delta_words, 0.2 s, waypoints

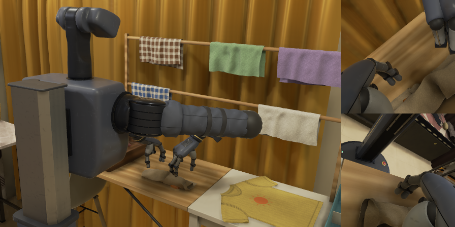R 74 604 1248, -3 99 10, -85 3 -52, 66, tips 15 6 124, 24 87 125, 6 87 125, -10 40 66, -21 39 60. L -46 608 1331, 11 99 -4, -67 4 -74, 65, tips 15 -7 125, 24 -87 125, 6 -87 125, -10 -41 66, -21 -39 60. Base. Camera 680, 1 28 96, 100 -4 0

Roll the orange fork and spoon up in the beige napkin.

R left 9 down 8 away 5 tipaway 1 ccw 8t500500500i500500500m500500500r500500499l500500500 L right 4 down 6 near 5 ccw 3 tipright 1 open 1t500500500i500500500m500500500r500500500l500500500 B500500500
